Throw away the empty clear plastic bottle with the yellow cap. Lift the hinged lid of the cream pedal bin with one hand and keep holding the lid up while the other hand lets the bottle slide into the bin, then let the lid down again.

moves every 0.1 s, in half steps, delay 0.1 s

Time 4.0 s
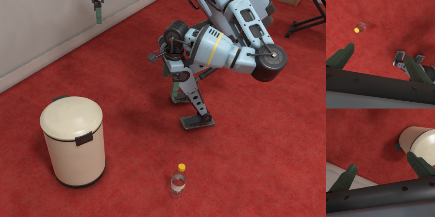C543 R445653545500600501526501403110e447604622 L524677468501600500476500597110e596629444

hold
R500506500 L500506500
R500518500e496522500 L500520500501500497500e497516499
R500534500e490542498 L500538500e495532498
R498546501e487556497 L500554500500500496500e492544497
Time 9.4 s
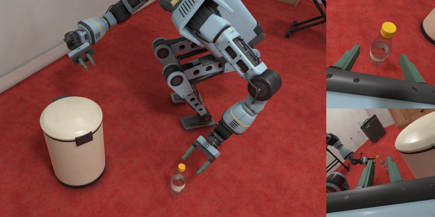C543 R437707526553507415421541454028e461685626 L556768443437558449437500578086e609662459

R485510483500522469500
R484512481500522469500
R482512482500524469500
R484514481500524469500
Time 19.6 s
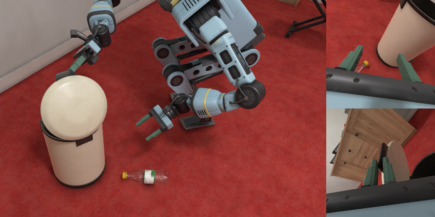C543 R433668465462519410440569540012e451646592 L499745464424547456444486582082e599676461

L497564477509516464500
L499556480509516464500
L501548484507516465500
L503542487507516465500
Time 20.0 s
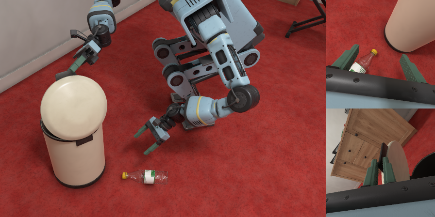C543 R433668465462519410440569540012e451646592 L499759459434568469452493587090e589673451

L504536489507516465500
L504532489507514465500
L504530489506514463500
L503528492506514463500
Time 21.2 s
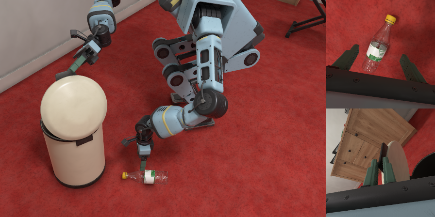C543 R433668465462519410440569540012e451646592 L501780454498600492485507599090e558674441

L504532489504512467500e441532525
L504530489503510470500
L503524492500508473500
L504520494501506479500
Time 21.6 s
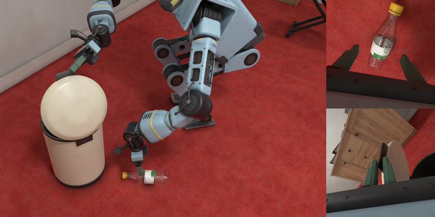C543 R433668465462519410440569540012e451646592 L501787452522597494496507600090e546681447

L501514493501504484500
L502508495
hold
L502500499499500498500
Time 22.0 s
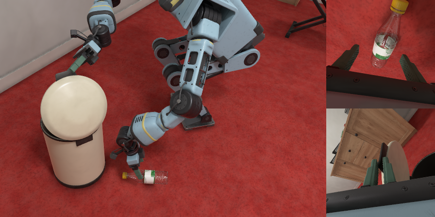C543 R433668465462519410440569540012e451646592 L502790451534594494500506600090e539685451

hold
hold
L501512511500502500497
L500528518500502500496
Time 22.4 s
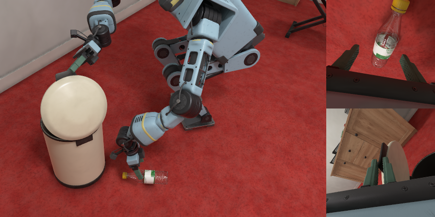C543 R433668465462519410440569540012e451646592 L502790451535594494500506600090e539685451

L509548513500504500500
L519560502500504500497
L523562497
L520556495499500503497
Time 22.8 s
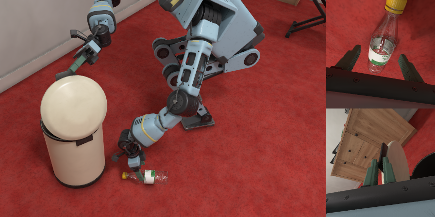C543 R433668465462519410440569540012e451646592 L504799454535594493502506600083e537690457

L516544496
L512532496500500500497
L505516497
L502504499500500500497
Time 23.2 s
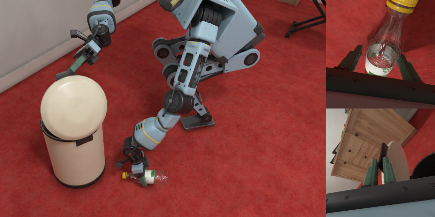C543 R433668465462519410440569540012e451646592 L508809453534594494502506600077e534695465

hold
L500500500498500501497
hold
L500500500500500500497
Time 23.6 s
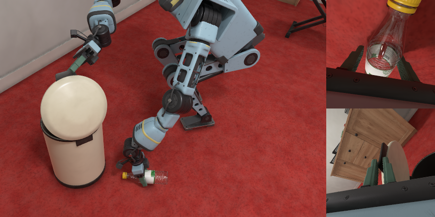C543 R433668465462519410440569540012e451646592 L508810453534594493502506600071e533695465

hold
L498500501500500500497
hold
L500500500500500500497
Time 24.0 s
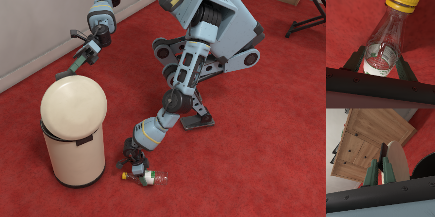C543 R433668465462519410440569540012e451646592 L508810453534594493502506600065e533695465

hold
L500500500500500500497
R501500497 L500496500
R505496491500496500500 L497476504502500504500
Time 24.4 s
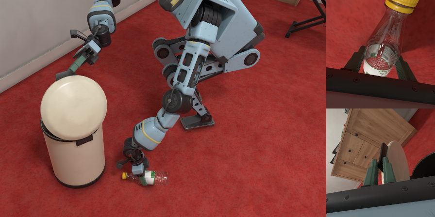C543 R433668465462519410440569540012e451646592 L508810453534594493502507600062e533695465

R510494484501494502500 L495454509502498508500
R507496488 L490436516503494514500e555454430
R504500494497498499508 L481426525504492522500
L478422529504490527500
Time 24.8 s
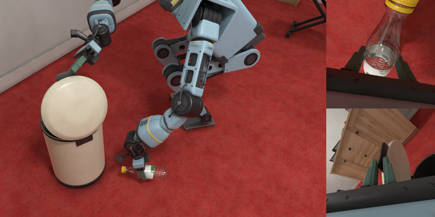C543 R434667463463519409439568539012e451644590 L506799455526596495499505600062e541689455

L474420533506488530500
L470422535506486535500
L470424535504486536500
L470426535503486534500
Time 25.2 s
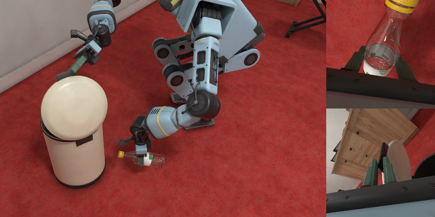C543 R434667463464519409439569539013e451645590 L500781462503600499489501599062e554678444

L470426535503488534500
L470430535503488534500
L469432533504488536500
L469432533502488535500
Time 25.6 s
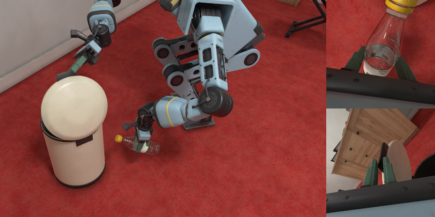C543 R434667463464519409439569539013e451645590 L494765469477597500480495598062e563670439

L471430532502488535500e523478493
L470432530502488535500e521484497
L470432530500488536500e525492501
L472432529499486534500
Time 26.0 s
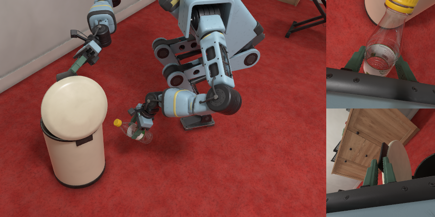C543 R434667463464519409439569539013e451645590 L488750476453588498473488595062e568665437

L471432528499486534500
L469434527497488535500
L471434528495488536500
L470434526495488536500
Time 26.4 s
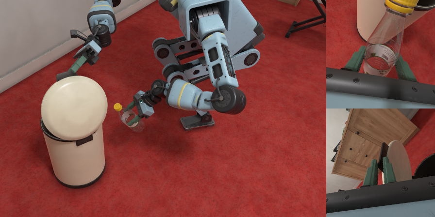C543 R434667463464519409439569539013e451645590 L481735481433573490467482593062e573667440

L469434524495488536500e516536528
L469434522495488536500
L470436521494488534500
L471442519494490532500
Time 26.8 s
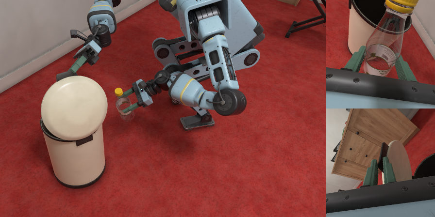C543 R434667463464519409439569539013e451645590 L475721486417553481464476590062e577674446

L474448515493490530500
L477456512493490526500e500538536
L479466508494492523500
L487478504496496515500
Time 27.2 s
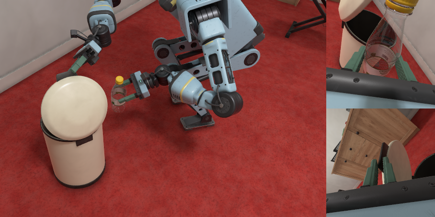C543 R434667463464519409439569539013e451645590 L470710489410534472462473588062e579684455

hold
hold
hold
hold
L490486503495496509500
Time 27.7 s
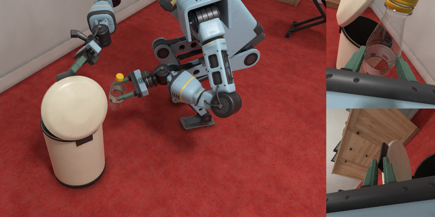C543 R434667463464519409439569539013e451645590 L469708489409529470462472588062e579686457

L479472503494492519500
L470462503491490527500
L465458502488488530500e478540542
L461460497486486531500e469540540
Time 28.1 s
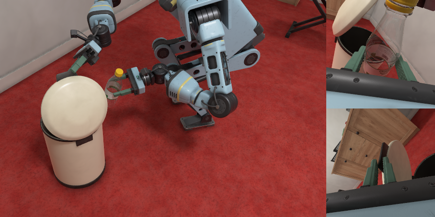C543 R434667463464519409439569539013e451645590 L464702490408514463461471587062e577691462

L456466493485486532500e461538539
L453476485484484530500e454534538
L446488477482482527500e444532536
L436510465481480520500e432528534
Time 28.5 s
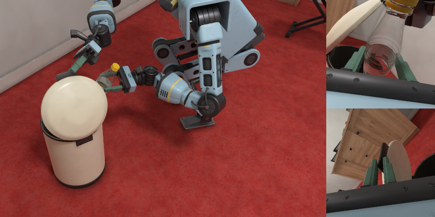C543 R434667463464519409439569539013e451645590 L454695487413488452457472586062e569700471

L427534456483480511500e425522528
L430554452491482491500
L438568455501488475500
L449568465508496467500
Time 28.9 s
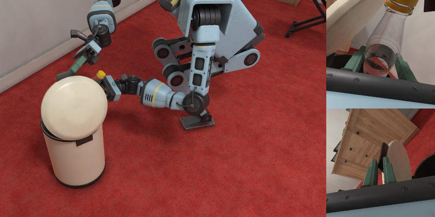C543 R434667463464519409439569539013e451645590 L440704478420482443446480582062e555704478

L461562475511500463500
L471554481513502462500
L476548483513504462500
L479542486514506464500e480490478
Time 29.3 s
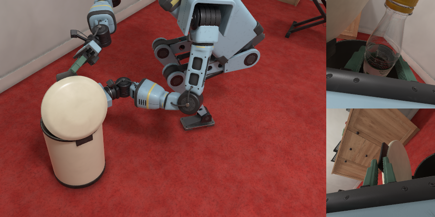C543 R434667463464519409439569539013e451645590 L431717473419508442442488580062e549705479

L480542487514508464500e478486473
L484540490512508465500e476486474
L487536491513508467500e477486476
L490528494511508472500e478484478
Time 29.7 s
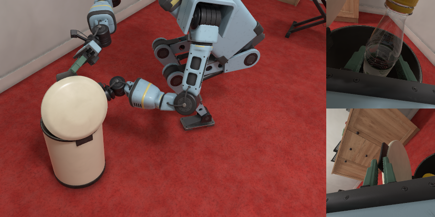C543 R434667463464519409439569539013e451645590 L427725471421533449445496583062e544703474

L491522495509506478500
L494520496506504481500
L496514496506504486500
L499508498
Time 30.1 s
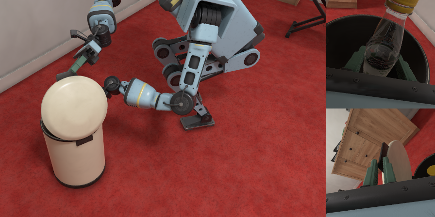C543 R434667463464519409439569539013e451645590 L425730470425549455448499585062e540700471

L500502500501500497524
hold
hold
hold
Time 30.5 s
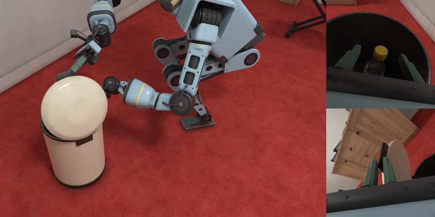C543 R434667463464519409439569539013e451645590 L425731470426551456448500586086e539699470

hold
hold
L509482513500494504500
L520464528500488509500
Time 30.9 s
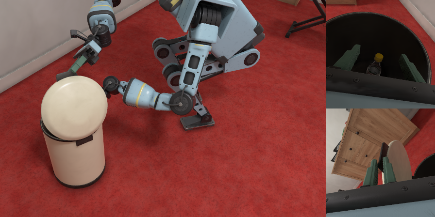C543 R434667463464519409439569539013e451645590 L426730470426551455448499585086e539699470

L536452540497486513500
R498504501 L550448547497484513500e528520529
R489512514496502496500 L563450551497486513500e537518524
R476522532491506491500 L573456549497490513500e547514523
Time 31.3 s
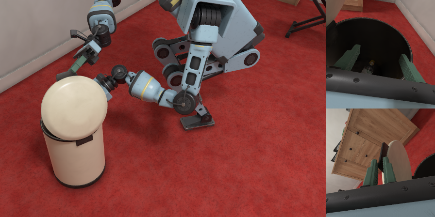C543 R434668464464518409439569538013e451645590 L435720479427544447439495579086e543703475

R466538548488508484500 L580466545498494510500e558510518
R460550558485508478500 L585474541497496508500e565506515
R456564564483508475500 L588482539498500505500e570500506
R455574562481510476508 L586488533e569494499
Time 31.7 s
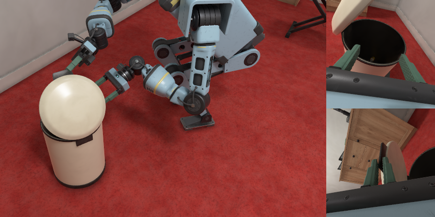C543 R427675475460514409451580534011e450657600 L453713488427538443436492577086e555705479

R458582559480510474500 L579492528499502503500e566490498
R460586555482508473508 L569496522497502504500e560486495
R467592550482508473500 L557498516498502501500e548486494
R470596544482506473508 L544500512500502500500e537488493
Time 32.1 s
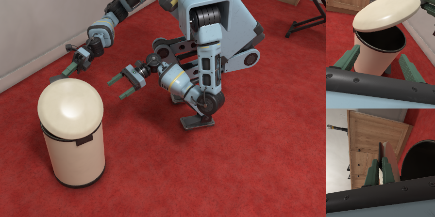C543 R418692487457510410469592525009e457676611 L469711494425536444438491578086e570703479

R476596537482506473508 L524500508500502500500
R481594529484504472508
R488586521486504476508
R492574515488502481508
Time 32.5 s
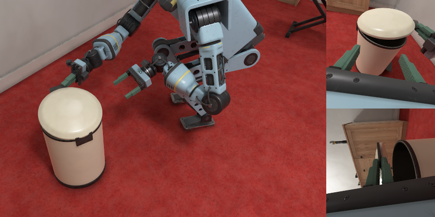C543 R413712494456508411489598514006e474693610 L473711495425536445439492578086e575701478

R495560509492502484500
R498546505494502487508
R499530503496500491500
R501518502496500493500
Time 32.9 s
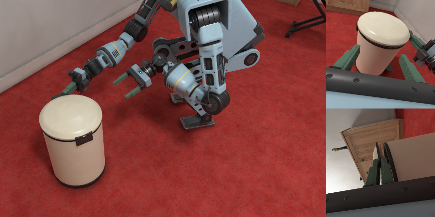C543 R412724495456507411500600508006e483695601 L473711495425536445438492578086e575701478

R501510502
R501508502
R500506500501500497500
R500504500
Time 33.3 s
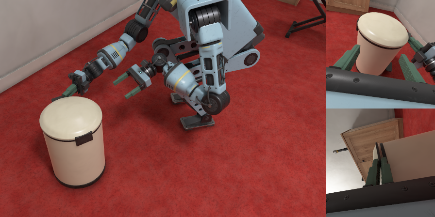C543 R412726495456507411503600506006e484694599 L473711495425536445438492578086e575701478

hold
hold
R500500500500500500500
hold
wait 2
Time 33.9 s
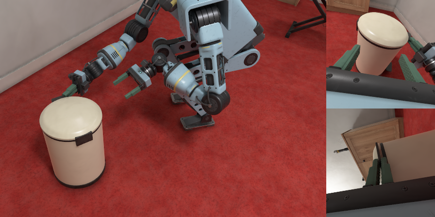C543 R412726495456506410503600505006e484694599 L473711495425536445438492578086e575701478

R500500500502500499534
hold
hold
hold
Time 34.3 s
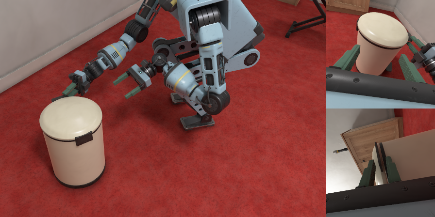C543 R413727495456507410504600506031e484695599 L473711495425536445438492578086e575701478

hold
hold
R502500508
R511502530
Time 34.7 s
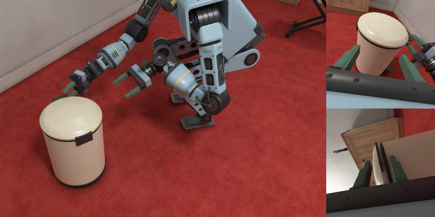C543 R413726495456507411503600506040e484694599 L473711495425536445438492578086e575701478

R519504553
R526502570
R527500576
R523500573
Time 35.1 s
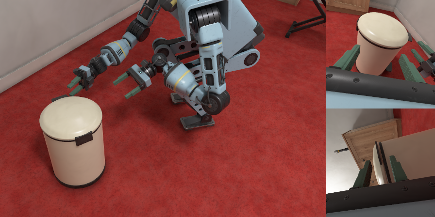C543 R417727508456507411504600506040e486701613 L473711495425536445438492578086e575701478

R519498564
R512498552501498502500
R510500538
R504500518
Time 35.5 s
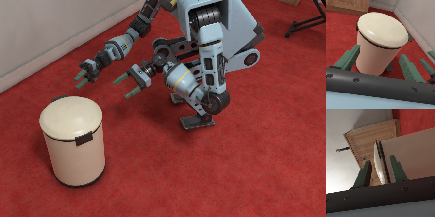C543 R420727521456508410503600507040e488704630 L473711495425536445439492578086e575701478

hold
hold
hold
hold
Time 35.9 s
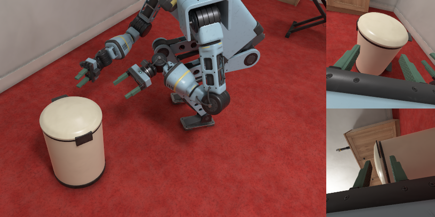C543 R421727522456507410503600507040e489705632 L473711495425536445438492578086e575701478

hold
hold
hold
hold
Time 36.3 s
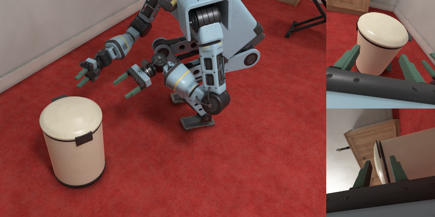C543 R421727522456507410503600507040e489705632 L473711495425536445438492578086e575701478

done
